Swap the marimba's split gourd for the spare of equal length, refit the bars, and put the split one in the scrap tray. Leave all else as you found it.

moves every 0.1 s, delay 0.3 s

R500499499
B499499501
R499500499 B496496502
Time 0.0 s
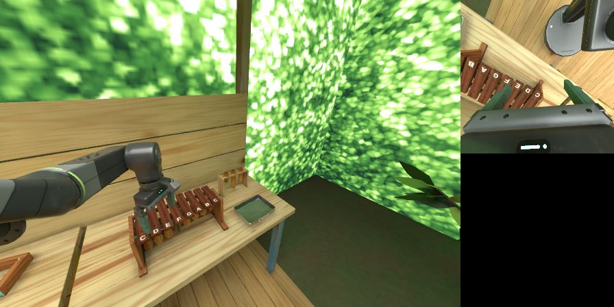C525 R437601348500600500471500404110e439513260

B491492504
B486487506
B482483508
B478479510
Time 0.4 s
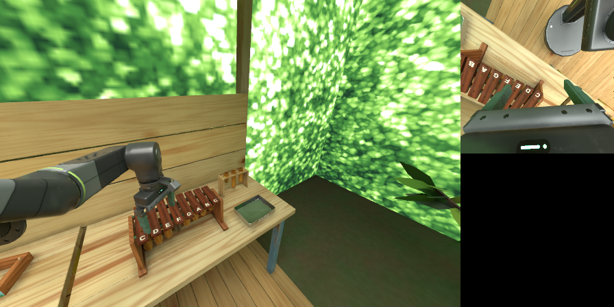C525 R437601348500600500471500404110e438513260

B474475512
B471472513
B467469515
B464465517
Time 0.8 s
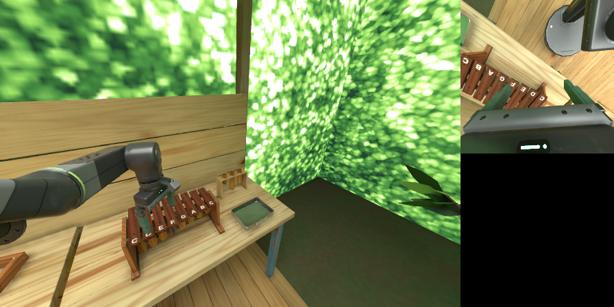C525 R437601348500600500471500404110e437513260

B461462518
B458460519
B455457521
B453455522
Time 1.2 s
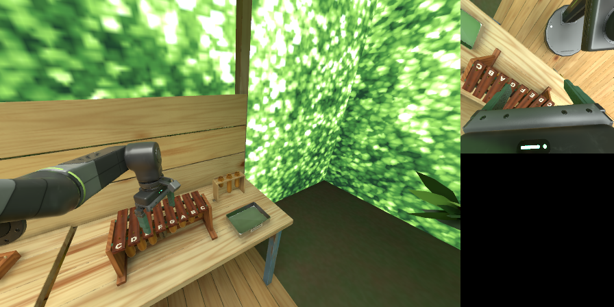C525 R437601348500600500471500404110e436513259

B452453522
B451452523
B449450524
B448450524
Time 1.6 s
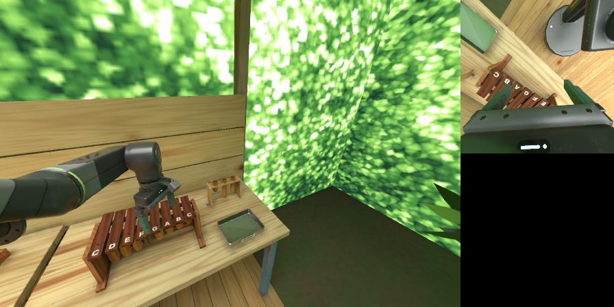C525 R437601348500600500471500404110e435513259

B448450524
B448450524
B449450524
B449450523
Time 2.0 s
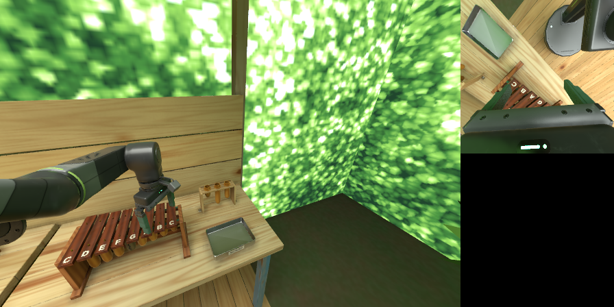C525 R437601348500600500471500404110e435513259

B450451523
B452453523
B454455522
B456457520
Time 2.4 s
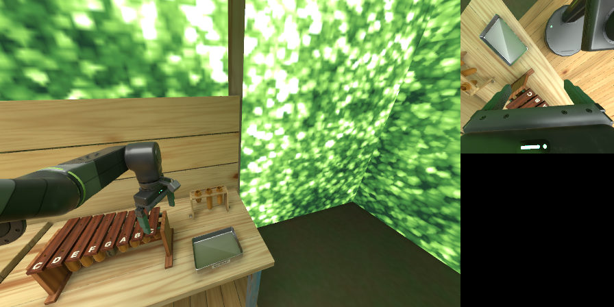C525 R437601348500600500471500404110e435513259

B458459519
B460462518
B463465517
B467469515
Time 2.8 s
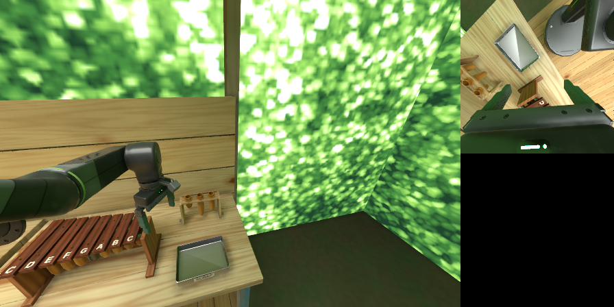C525 R437601348500600500471500404110e436513259

B471472514
B474475512
B478479510
B482483508
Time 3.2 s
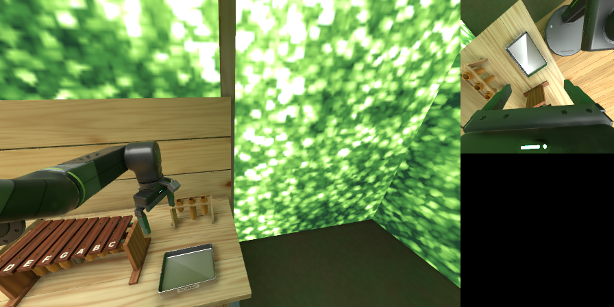C525 R436601348500600500471500404110e438513260

B486487506
B491492504
B496496502
hold
